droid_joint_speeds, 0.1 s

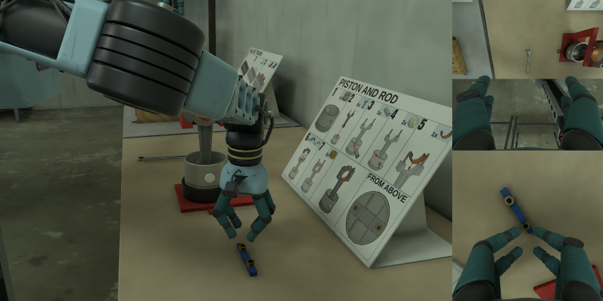R joints 77 44 -104 101 76 -69 -90, 444 -172 41, 0 0 -100, -87 50 0, 18, tips 19 -17 130, 19 17 130, -19 17 129, -19 -16 129. L joints 147 72 -115 108 -65 113 -53, 377 346 422, 0 0 -100, 0 -100 0, 112, tips 19 66 131, 19 -66 131, -19 -66 131, -19 66 131. Torso joints 741. Base. Camera 271 -795 416, 21 92 -33, 98 -22 0

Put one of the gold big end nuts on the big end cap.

[-0.08, -0.13, -0.03, -0.19, -0.05, 0.00, 0.08, 0.93, 0.000, 0.100, -0.035, 0.000, -0.149, -0.056, 0.000, -0.148, -0.056, 0.000, 0.145, -0.055, 0.00, 0.00, 0.00, 0.00, 0.00, 0.00, 0.00, 0.00, 0.000, 0.000, 0.000, 0.000, 0.000, 0.000, 0.000, 0.000, 0.000, 0.000, 0.000, 0.000, 0.000, 0.000, 0.000, 0.00]
